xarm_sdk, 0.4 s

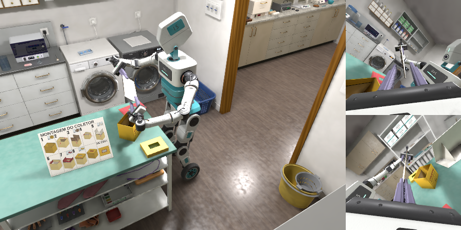R 430 -116 321, 1 98 -19, 63 -15 -76, 2. L 497 178 304, -25 -97 6, -61 21 77, 46. Base. Camera 1027 1618 1348, -40 -68 -61, -86 50 1
right.set_servo_cartesian([430.4, -116.4, 320.6, -103.9, -38.2, 8.1])
right.set_gripper_position(11)
left.set_servo_cartesian([496.8, 178.3, 304.4, 85.3, -39.8, -11.7])
left.set_gripper_position(305)
base.move(0.0, 0.0, 0.0)

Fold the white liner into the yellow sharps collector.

right.set_servo_cartesian([430.5, -116.4, 320.6, -103.8, -38.2, 8.0])
right.set_gripper_position(0)
left.set_servo_cartesian([492.2, 166.1, 304.5, 85.4, -39.8, -11.5])
